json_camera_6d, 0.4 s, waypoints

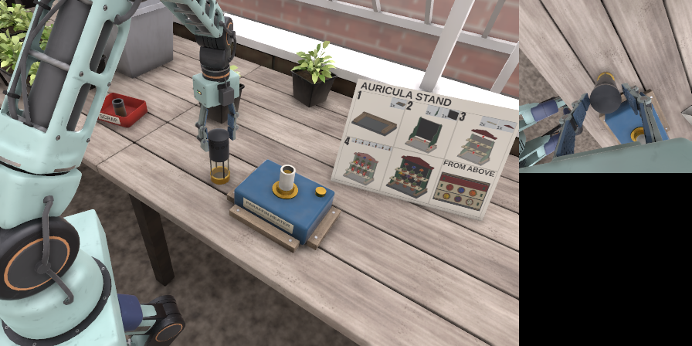R -110 -94 899, -6 73 68, 77 -40 49, 74. Base. Camera 697, 5 -73 -68
{"arm": {"position": [-0.110, -0.094, 0.899], "rotation": [-0.636, -0.554, 0.538, 0.770, -0.404, 0.494], "gripper": 0.074}, "base": [0.000, 0.000, 0.000]}

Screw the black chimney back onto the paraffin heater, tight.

{"arm": {"position": [-0.110, -0.083, 0.910], "rotation": [-0.634, -0.555, 0.538, 0.771, -0.405, 0.491], "gripper": 0.074}, "base": [0.000, 0.000, 0.000]}
